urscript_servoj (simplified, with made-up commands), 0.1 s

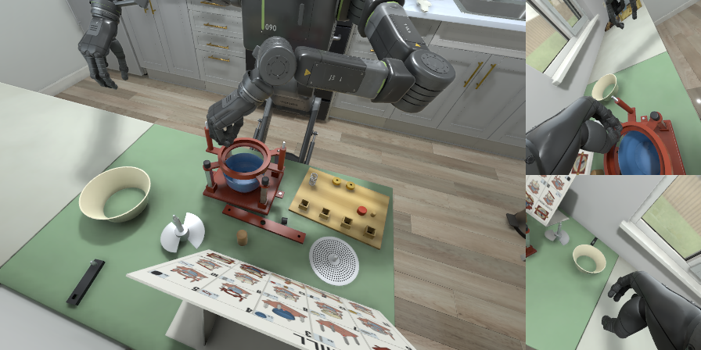R joints 122 88 -111 125 71 -66 41, 413 -374 231, 0 0 -100, 100 -1 0, 34, tips 15 22 124, 24 71 125, 7 71 125, -10 40 66, -22 39 60. L joints 80 27 -77 100 74 -62 9, 473 -22 173, 1 0 -100, -45 89 0, 0, tips 15 -42 123, 24 -51 125, 6 -50 125, -10 -41 60, -21 -40 54. Torso joints 271. Base. Camera 866 191 562, -62 -19 -76, -32 95 3
right: servoj([2.1242, 1.5437, -1.9399, 2.1838, 1.2429, -1.1592, 0.7200])
right: rq_move(165)
right: set_thumb([0.015, 0.022, 0.124])
right: set_index([0.024, 0.071, 0.125])
right: set_middle([0.007, 0.071, 0.125])
right: set_ring([-0.010, 0.040, 0.066])
right: set_little([-0.022, 0.039, 0.060])
left: servoj([1.3962, 0.4735, -1.3369, 1.7493, 1.2895, -1.0869, 0.1489])
left: rq_move(255)
left: set_thumb([0.015, -0.042, 0.123])
left: set_index([0.024, -0.051, 0.125])
left: set_middle([0.006, -0.050, 0.125])
left: set_ring([-0.010, -0.041, 0.060])
left: set_little([-0.021, -0.040, 0.054])
set_torso([0.271])
set_base([0.000, 0.000, 0.0000])

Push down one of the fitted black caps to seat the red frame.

right: set_little([-0.021, 0.039, 0.059])
left: servoj([1.4049, 0.4195, -1.3493, 1.7209, 1.1587, -1.1162, 0.3752])
left: set_thumb([0.016, -0.044, 0.122])
left: set_index([0.023, -0.049, 0.125])
left: set_middle([0.006, -0.049, 0.125])
left: set_ring([-0.010, -0.040, 0.059])
